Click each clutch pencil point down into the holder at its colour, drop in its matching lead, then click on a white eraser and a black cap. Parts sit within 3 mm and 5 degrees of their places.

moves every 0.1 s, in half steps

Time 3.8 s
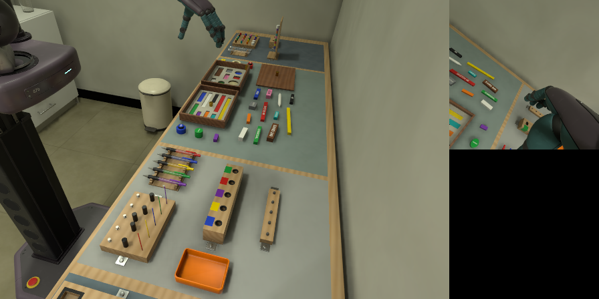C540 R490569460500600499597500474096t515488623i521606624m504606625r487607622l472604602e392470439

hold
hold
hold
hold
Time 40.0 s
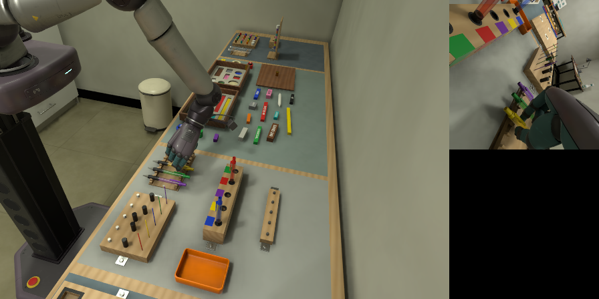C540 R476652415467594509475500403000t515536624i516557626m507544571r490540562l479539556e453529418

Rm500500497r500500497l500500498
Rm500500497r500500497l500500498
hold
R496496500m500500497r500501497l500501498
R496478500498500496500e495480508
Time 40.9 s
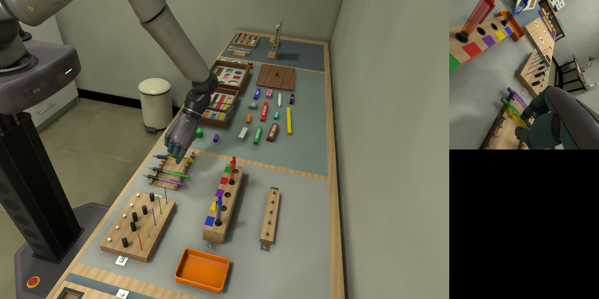C540 R477642414475597507475500403000t515536624i516557626m507544564r490541557l478541552e449518419

R518434464490500461500
R523450458488500458500
R525454456487500456500
R525456456487500456500
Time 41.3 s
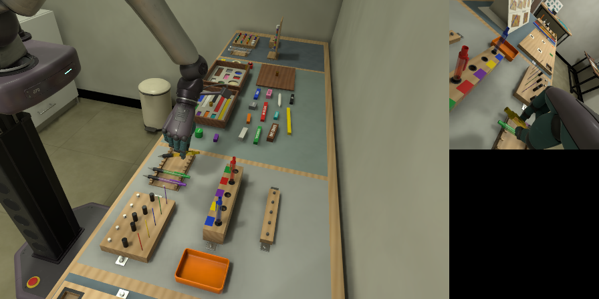C540 R482632407499600500475500403000t515536624i516557626m507545562r490542556l478542551e442506420

R525456456489500457500
R523458456489500457500
R523460454489500457500t502512496r500501500e476470532
R521464454489500457500
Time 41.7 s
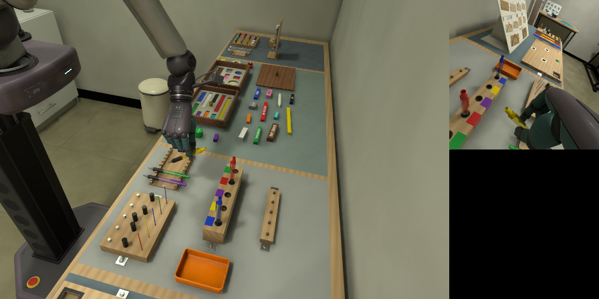C540 R487625400523597494475500403000t515536624i516557626m507545562r490542556l478542551e437498424

R521470454489500457500
R519476452489500457500
R519484452489502457500
R518490450489502457500
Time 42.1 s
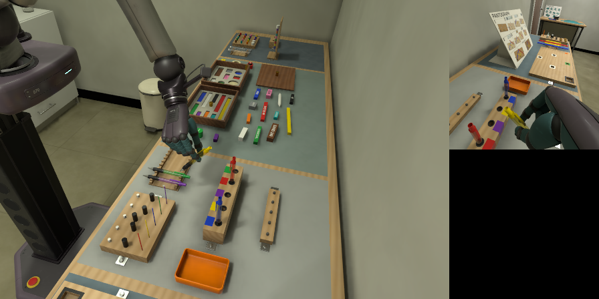C540 R493620391550586487475500403000t515536624i516557626m507545562r490543556l478542551e436497430

R516494449489500457500
R516498447487500454500
R516502447487500454500
R518506448489500455500
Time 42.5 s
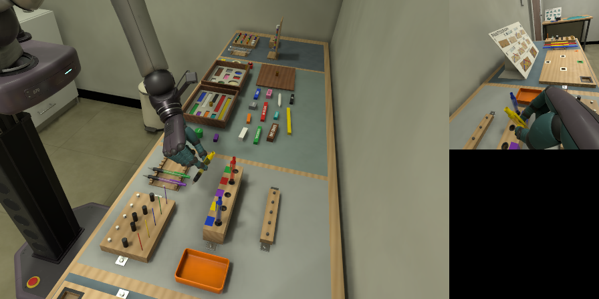C540 R497619381570568481474499403000t515536624i516557626m507545562r490543556l478542551e440503433

R520506448489500457500
R527510453491500457500
R535512458490500459500
R540514470492500467500
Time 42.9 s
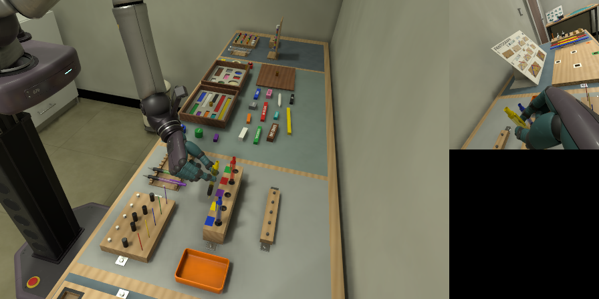C540 R502620374584550478474500403000t515536624i516557626m507545562r490543556l478542551e447515429

R538514480495500475500
R525508491
R510504497499500494500
hold
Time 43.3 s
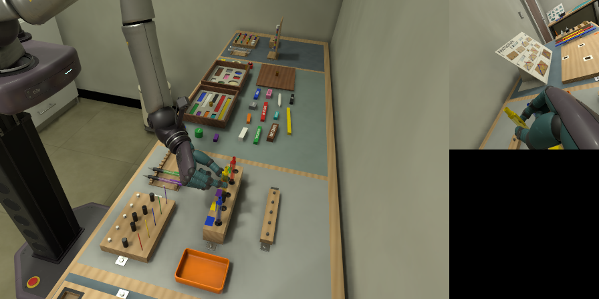C540 R508622370590537476474500403000t515536624i516557626m507545562r490543556l478542551e451522428

hold
R498498498
R498502498t503511497
R498516498
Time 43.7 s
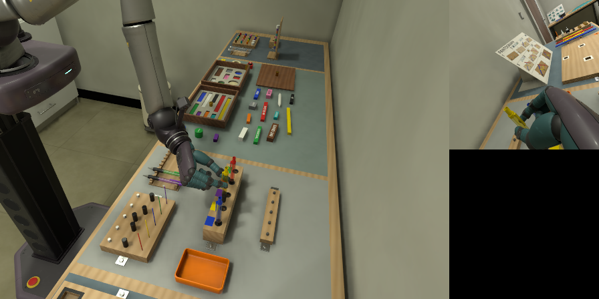C540 R508622370590536476474500403000t516536624i516557626m507545562r490543556l478542551e451522428

R500534500502500502500
R500546500503500510500
R500548498506500519500
R498540496506500521500
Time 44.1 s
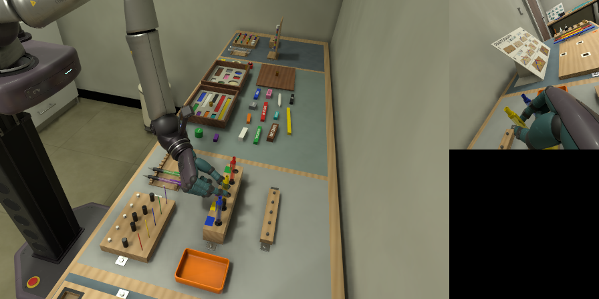C540 R509630370587543477474500403000t516536625i516557626m507545562r490543556l478542551e452526427

R498530496506500519500
R498518498505500513500
hold
hold
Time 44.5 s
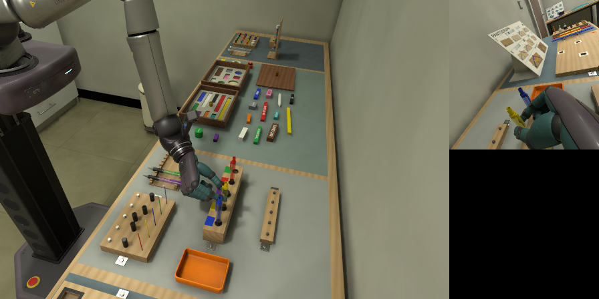C540 R509634370584550478474500403001t516536625i516557626m507545562r490543556l478542551e452527426

Rt501512496
hold
Rt501509498i502491497
Rt501503499i501497499
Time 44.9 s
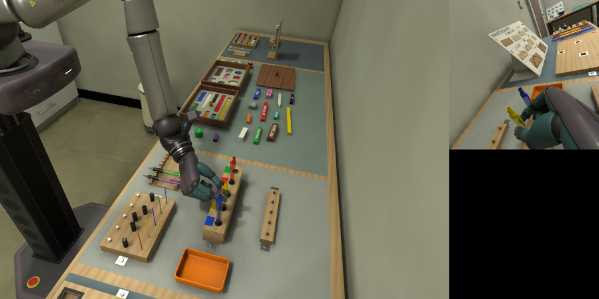C540 R509634370584550478474500403001t515535625i517557626m507545562r490543556l478542551e452527426

Rt501499500i500501500
Rt500497500i499503500
Rt500495500i499505500
Rt500495499i499506499m500499505r500500503l500498504
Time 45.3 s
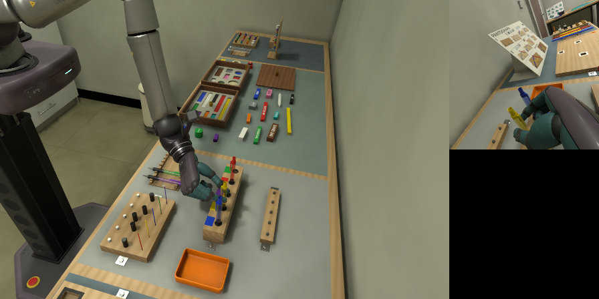C540 R509633370584550478474500403007t516531625i516561626m507545562r490543556l478542551e452527426

Rt500498500i499504500m500499504r500499504l500499503
Ri500501500m500499508r500498507l501498506
R498498500500500502500m500500505l501499504
R498490498501500508500i500499500r500501503l501499504
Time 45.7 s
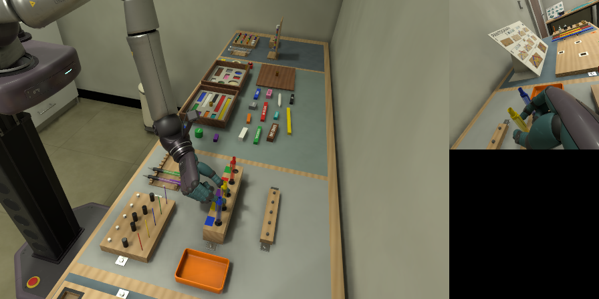C540 R509634370584550478474500403008t515530625i516564626m507544570r490541563l479539557e452526426

R498480498504500517500m499500502r500500502e489468507
R498468496507500527500m499500502r500500502l500500502
R500460498508500535500m500500502
R502456498508498541500m500500502r500499501
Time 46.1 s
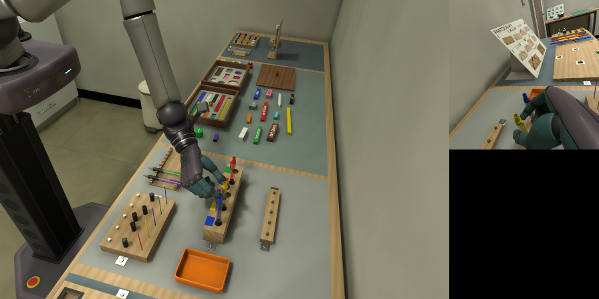C540 R509629370574564480474499403008t516530625i515564626m506544573r490541565l478539560e449518427

R502458498505494543500m500500502
R502462500501490542500
R502468500497484544500
R502472502493482544500
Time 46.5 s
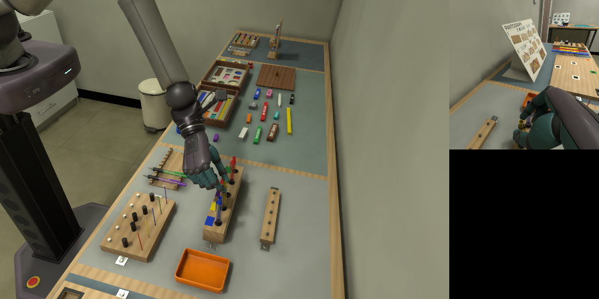C540 R509623370556582484482494402008t516530625i515564626m506544574r490540566l478539560e444509427

R502476500491480541500
R500478502490478539500
R500480502490476539500
R500480502490478539500
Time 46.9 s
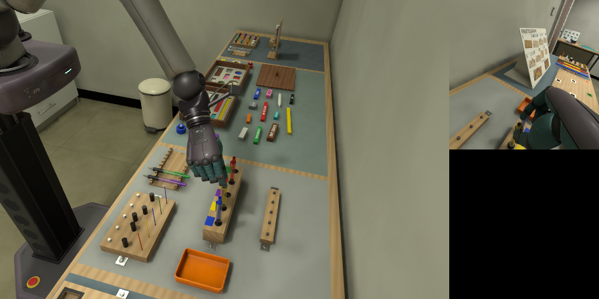C540 R508620371536592485497485401008t516530625i515564626m506544574r490540566l478539560e442505424

R502482502490478535500
R500486502491482529500
R498490500494486521500
R498494500496492514500
